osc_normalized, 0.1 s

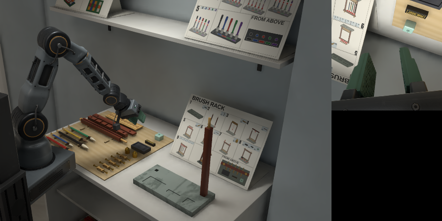R 459 -248 192, 52 -39 -76, 6 90 -43, 36. Base. Camera -915 -1003 986, 82 37 -43, 42 -91 2

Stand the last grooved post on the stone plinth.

[0.044, 0.102, -0.024, 0.038, 0.043, 0.098, 0.24, 0.000, 0.000, 0.000]
